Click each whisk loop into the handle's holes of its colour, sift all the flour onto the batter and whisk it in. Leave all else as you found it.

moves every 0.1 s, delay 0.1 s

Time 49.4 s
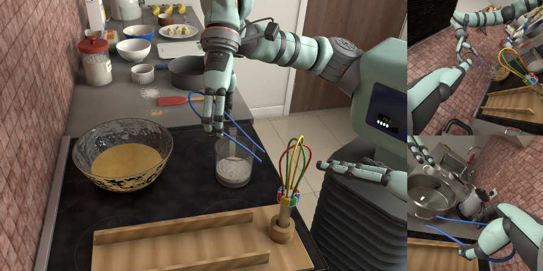C536 R511582372504600493475494403047t513510604i517570606m503568605e524579459 L558596334461588527573547451025t547413563i522382584m503370585e650610314

R532473507499461528500
R534478508495461527500
R535483510491461525500
R537489511488460522500
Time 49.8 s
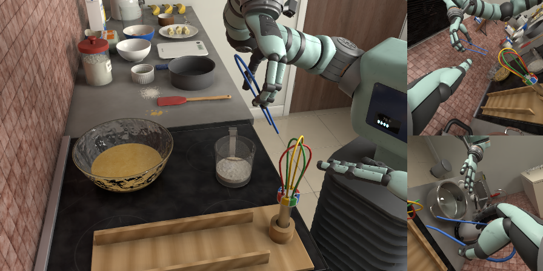C536 R523570374467593484535496407047t513510604i517570606m503568605e526576457 L558596334461588527573547451025t547413563i522382584m503370585e650610314

R539497512484462518500
R537507512483465514500
R524522509488477508500
R512535504494489503500
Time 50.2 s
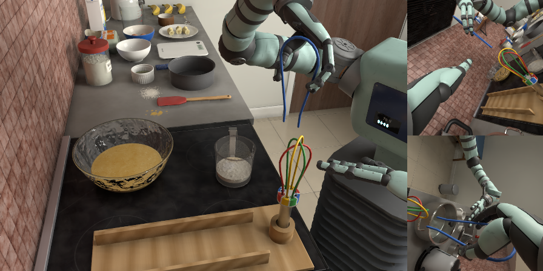C536 R540568377462573444581497442047t513510604i517570606m503568605e521587460 L558596334461588527573547451025t547413563i522382584m503370585e650610314

R505544501498496500500
R502549501e496545507
R501550502e499545507
R501547501
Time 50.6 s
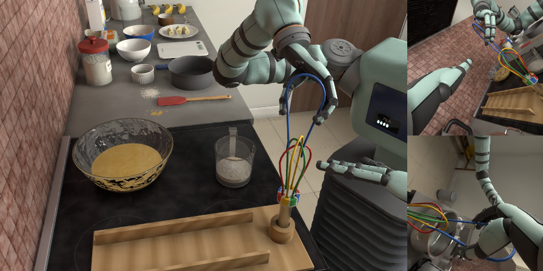C536 R543586377466569436587497450047t513510604i517570606m503568605e518606463 L558596334461588527573547451025t547413563i522382584m503370585e650610314

R502540501
R501530501
R501516501
hold
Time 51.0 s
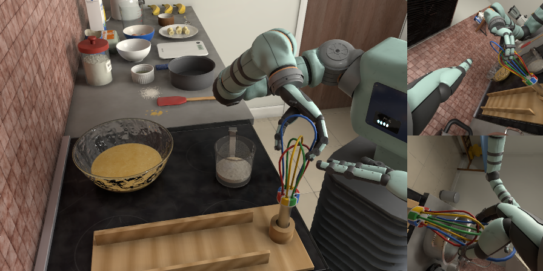C536 R543604377466569436587496450047t513510604i517570606m503568605e519620466 L558596334461588527573547451025t547413563i522382584m503370585e650610314

hold
hold
R502503501501499500500
R503507501502498500500
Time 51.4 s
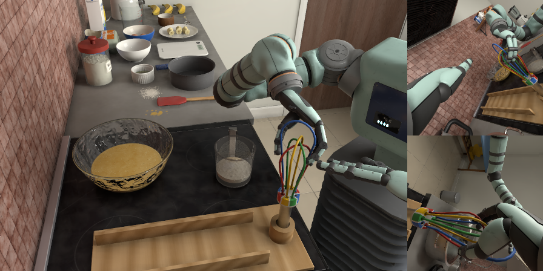C536 R543605377466569436587497450047t513510604i517570606m503568605e519621467 L558596334461588527573547451025t547413563i522382584m503370585e650610314

R502508501
R501508501
R501508501
R501507502
